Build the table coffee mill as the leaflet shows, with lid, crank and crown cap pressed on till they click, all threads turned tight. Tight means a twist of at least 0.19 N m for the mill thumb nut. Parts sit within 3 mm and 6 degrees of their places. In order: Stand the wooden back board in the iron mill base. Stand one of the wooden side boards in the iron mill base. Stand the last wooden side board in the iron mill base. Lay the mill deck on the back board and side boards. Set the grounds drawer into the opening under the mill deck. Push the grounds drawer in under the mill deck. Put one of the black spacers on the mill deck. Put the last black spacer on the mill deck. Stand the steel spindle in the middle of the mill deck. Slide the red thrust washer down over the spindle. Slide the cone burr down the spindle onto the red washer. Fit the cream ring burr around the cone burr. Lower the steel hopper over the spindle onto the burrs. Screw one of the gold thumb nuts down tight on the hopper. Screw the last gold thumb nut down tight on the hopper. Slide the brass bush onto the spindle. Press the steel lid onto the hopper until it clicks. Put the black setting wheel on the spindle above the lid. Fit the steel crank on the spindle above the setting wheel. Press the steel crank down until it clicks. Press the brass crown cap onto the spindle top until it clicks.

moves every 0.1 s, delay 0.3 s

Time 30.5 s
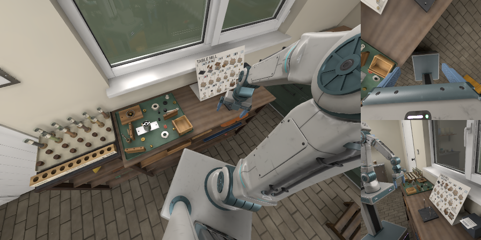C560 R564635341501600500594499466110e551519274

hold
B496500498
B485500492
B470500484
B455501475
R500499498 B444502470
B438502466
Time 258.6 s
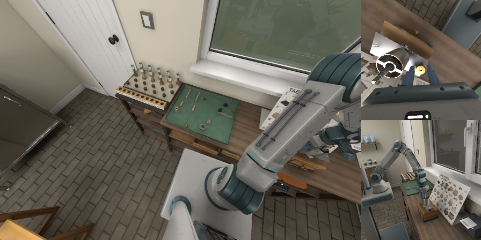C560 R663661301501600500403501474032e593548307

R500500501500445500500
R500500500500445500500
R501500500500446500500
R500500501500446500500
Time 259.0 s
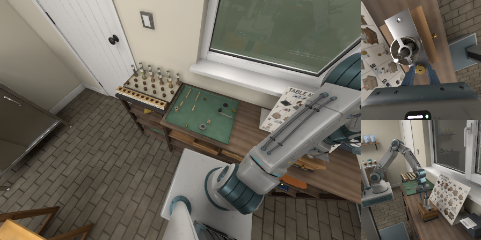C560 R664661302501600500443500418032e595545300

R500500501500446500500
R500500500500449500500
R500499500500466500500
hold
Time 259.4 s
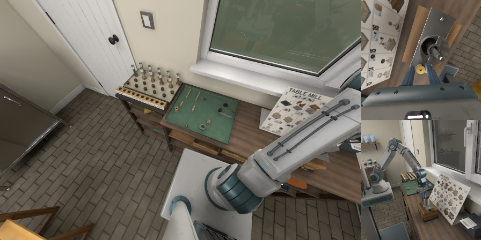C560 R664661302500600500515500401032e598542293

hold
hold
hold
R500501500500500500467
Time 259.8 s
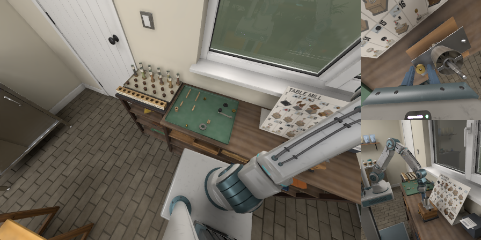C560 R664660302500600500560500420032e600541288

hold
hold
R500500500
R500501500499506500500
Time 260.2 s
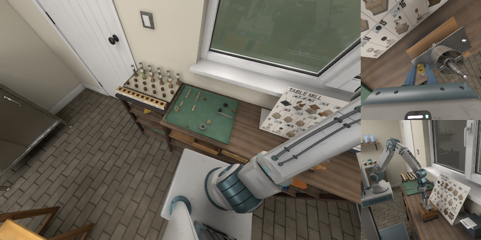C560 R664661302500600500560500420024e600541288

R501501500499516500500
R501501500500530500500
R501501500500543500500
R501501500500552500500e492506520
R500501499500555500500
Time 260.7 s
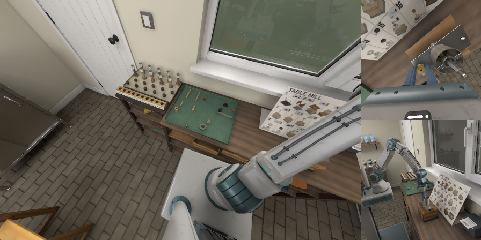C560 R664661302500600500552500415024e600542289

R500501499500556499500
R500501499500556499500
R500501499500556500500
R500501499500555501500
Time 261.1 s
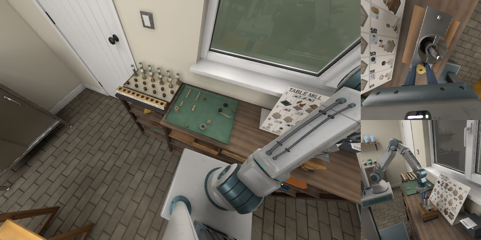C560 R664660302500600500490500400024e597543296

R499501499500555500500
R499501500500556500500
R499501500500545500500
R500501500500524500500
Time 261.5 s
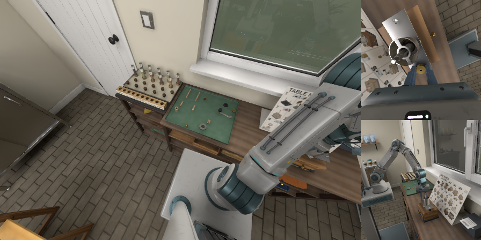C560 R664661302500600500424500435024e595546303

hold
hold
R500500500500501500522
hold
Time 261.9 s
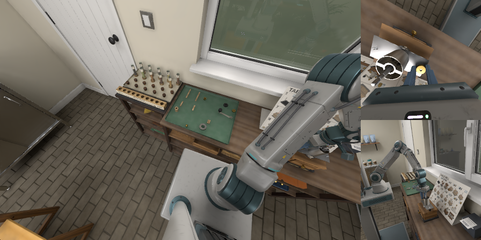C560 R664661302501600500401501487024e592549308

hold
R500500500500500500500
hold
hold
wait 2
